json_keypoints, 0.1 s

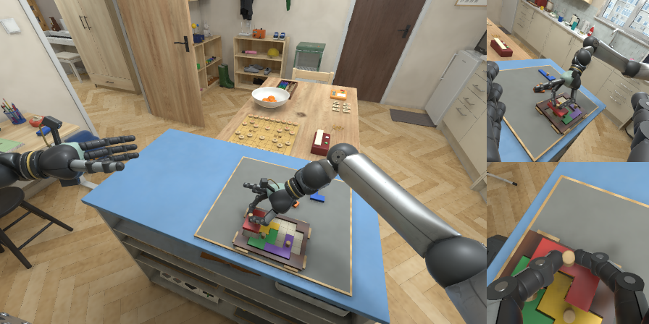R 519 100 941, -25 68 -68, 92 38 4, 7, tips 0 -13 144, 23 103 128, 0 12 146, -23 103 128. L 422 383 1195, 53 -85 -7, -78 -51 35, 126, tips 0 76 145, 23 -74 147, 0 -74 147, -23 -74 147. Camera 136 25 1492, 73 20 -65, 26 -96 0
{"right": {"points": [549.1, 17.4, 1023.2, 506.4, 94.3, 940.4, 531.5, 104.7, 941.5], "thumb": [0.0, -12.8, 144.1], "index": [23.0, 103.2, 128.5], "middle": [0.0, 12.2, 146.2], "ring": [-23.0, 103.2, 128.5]}, "left": {"points": [359.0, 484.7, 1203.0, 364.7, 345.4, 1219.9, 479.3, 420.5, 1169.4], "thumb": [0.0, 75.8, 144.9], "index": [23.0, -74.1, 146.5], "middle": [0.0, -74.1, 146.5], "ring": [-23.0, -74.1, 146.5]}}

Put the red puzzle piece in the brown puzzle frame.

{"right": {"points": [548.7, 17.0, 1020.3, 509.2, 95.2, 937.7, 527.7, 102.8, 938.5], "thumb": [0.0, 5.8, 134.3], "index": [23.0, 103.5, 128.3], "middle": [0.0, -18.7, 129.3], "ring": [-23.0, 103.5, 128.3]}, "left": {"points": [358.9, 484.7, 1203.0, 364.6, 345.3, 1219.8, 479.3, 420.6, 1169.5]}}
